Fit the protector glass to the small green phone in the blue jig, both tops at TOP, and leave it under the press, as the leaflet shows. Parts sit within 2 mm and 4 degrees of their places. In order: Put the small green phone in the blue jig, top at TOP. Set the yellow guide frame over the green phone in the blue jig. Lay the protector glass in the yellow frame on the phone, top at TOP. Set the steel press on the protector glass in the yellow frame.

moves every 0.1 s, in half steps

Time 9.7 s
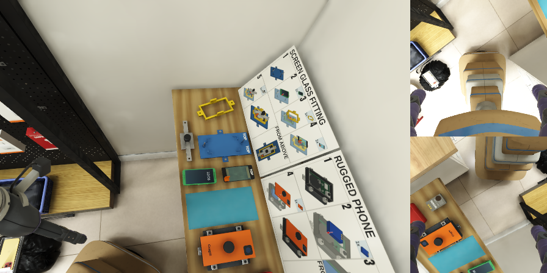C562 R486621219500600500409500542126t500426646i500574647e503559166 L439616260500600500591500458126t500575646i500426647e386565227

R497498499 L497498499
hold
Le485492506
hold
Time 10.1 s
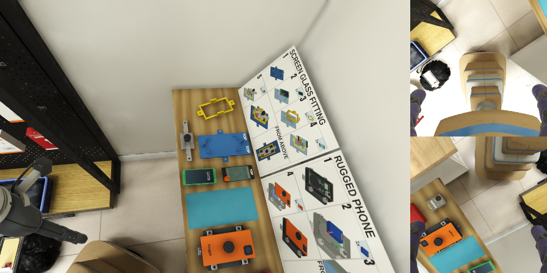C562 R486621219500600500409500542126t500426646i500574647e503560166 L439616260499600500591500458126t500575646i500426647e385564227

Le480490508
hold
hold
Le493498505
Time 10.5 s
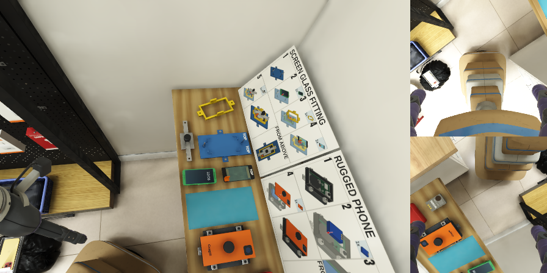C562 R486621219500600500409500542126t500426646i500574647e503560166 L439616260500600500591500458126t500575646i500426647e382563228

hold
hold
hold
hold
B503500497
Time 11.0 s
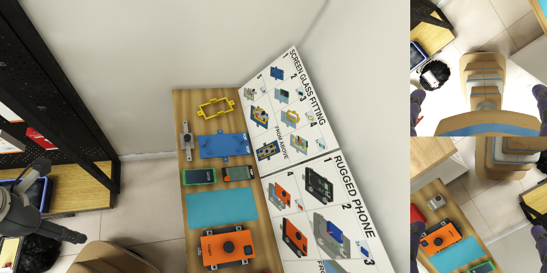C562 R486621219500600500409500542126t500426646i500574647e503560166 L439616260500600500591500458126t500575646i500426647e381562228

B508501490
B513502483
B519503477
B524504471
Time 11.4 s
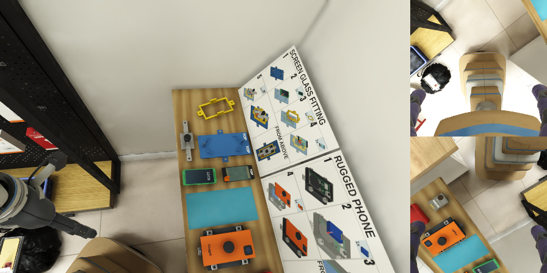C562 R490621220500600500411500546126t500426646i500574647e504560168 L445616264500600500589500453126t500575646i500426647e386562235

B529504465
B533504459
B537504455
L497498499 B540505452
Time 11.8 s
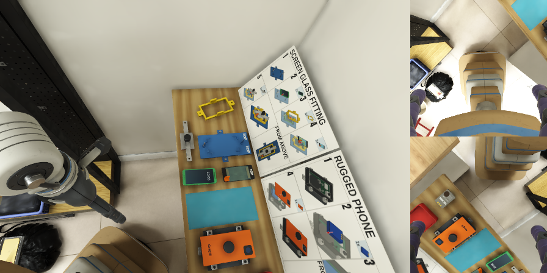C562 R499621224500600500418500557126t500426646i500574647e507560170 L459616273500600500582500443126t500575646i500426647e397562251

B544505447
B546505443
R498498501 B546505443
B548505442
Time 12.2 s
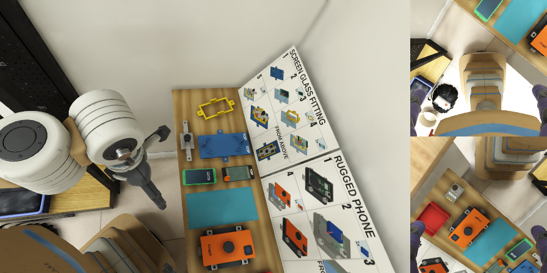C562 R512621227500600500429500570126t500426646i500574647e511560172 L482616282500600500571500430126t500575646i500426647e417562271

B548505442
B548505442
B547505443
B544505446
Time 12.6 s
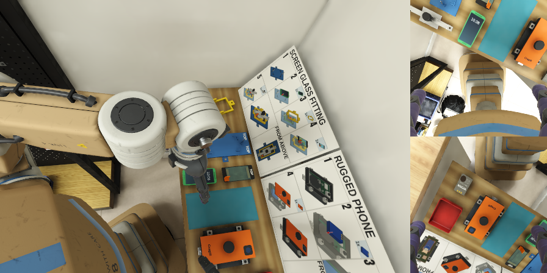C562 R527621228500600500442500582126t500426646i500574647e515560173 L506616287500600500558500418126t500575646i500426647e440562288

B542505449
B539505452
B537504456
B532504461
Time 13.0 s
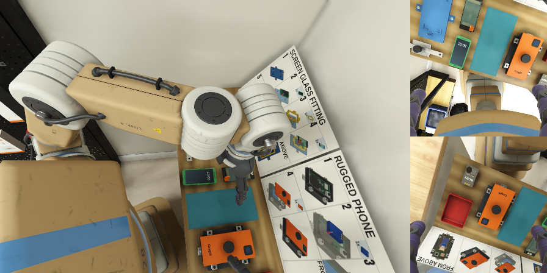C562 R539621226500600500455500589126t500426646i500574647e519560174 L527616288500600500545500411126t500575646i500426647e462562299

B527503467
B523503472
B517503479
B512502485
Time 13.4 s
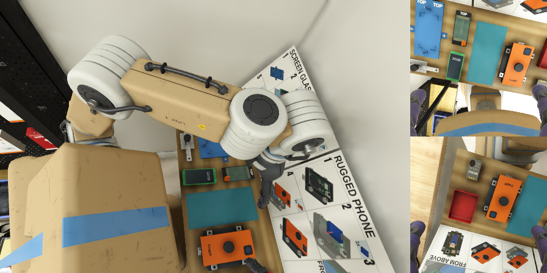C562 R546621224500600500463500593126t500426646i500574647e522559174 L540616287500600500537500407126t500575646i500426647e475562303

B506501493
hold
hold
L493508505500488500500t500495500i500506500
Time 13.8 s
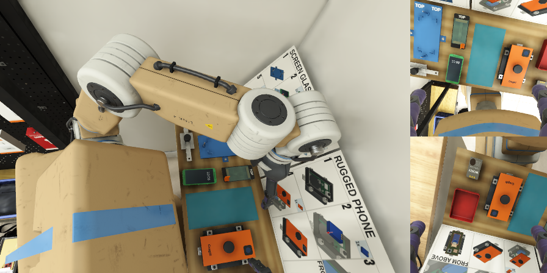C562 R546621224500600500464500593126t500426646i500574647e522559174 L541616287500600500536500407126t500575646i500426647e477562304

L491522510500472500500t500488500i500512500
L485536515500450500500t500488500i500512500
L478548516500434500500t500490500i500511500
L475554517500426500500t500493500i500511500
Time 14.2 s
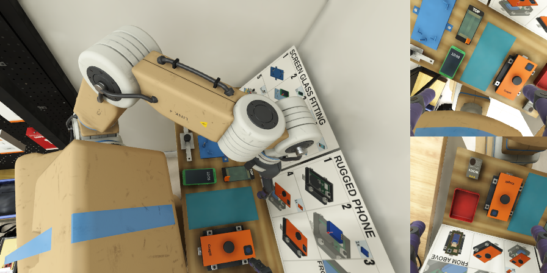C562 R547621224500600500464500593126t500426646i500574647e522559175 L539624289499600500566500425106t500562646i500439647e477561309

L475556519500424500500t500495500i500511500
L475556519500424500500t500495500i500511500
L475556519502424499500t500494500i500504500
L475556519502424499500t500493500i500504500
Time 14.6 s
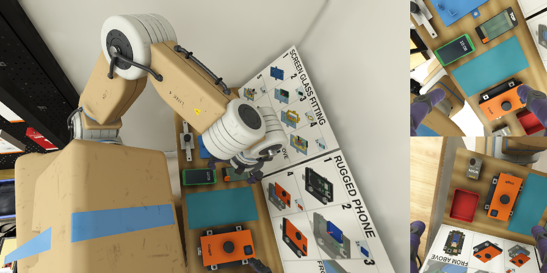C562 R546621224500600500464500593126t500426646i500574647e522560175 L534637293500600500597500474087t500555646i500451647e482564323

L475556517500424500500t500492500i500504500
L475556517500422500500t500501500i500506500
L475556519500422500500t500492500i500521498
L475556519500422500500t500498500i500501500e522530543
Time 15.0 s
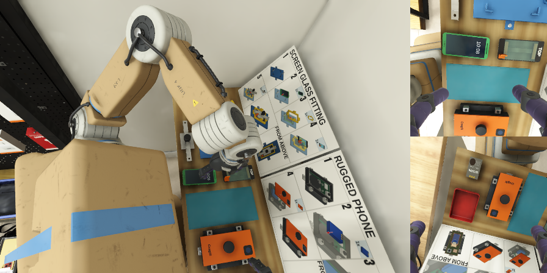C562 R546621224500600500464500593126t500426646i500574647e522560175 L530649297500600500597500525078t500550647i500455647e488570336

L475558517500420500500e521532539
L476556516500422500500t500500499e522534536
L477556518500422500500i500495500e521536535
L475556519500422500500e520536533
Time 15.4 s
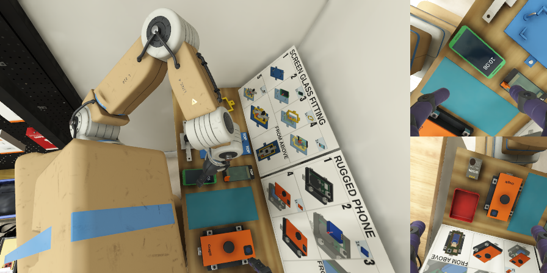C562 R546621224500600500464500593126t500426646i500574647e522560175 L524663301500600500561500579074t500546646i500456647e492577344

L475558517500422500500e520538528
L476554516500426500500e517536525
L478552516500428500500e516536524
L483538511500444500500e513528516
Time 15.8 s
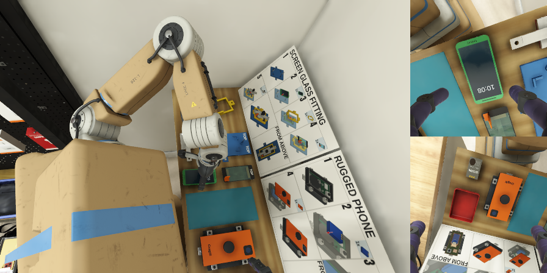C562 R546621224500600500464500593126t500426646i500574647e522560175 L520676305500600500508500600074t500546646i500455647e496585349

L486526508500462500500e507518512
L492512506500480500500
hold
hold
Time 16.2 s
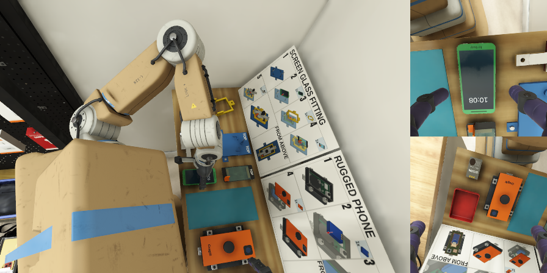C562 R546621224500600500464500593126t500426646i500574647e522560175 L518680306500600500490500600074t500546646i500455647e497588351

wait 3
L499496498
hold
L497496499
hold
hold
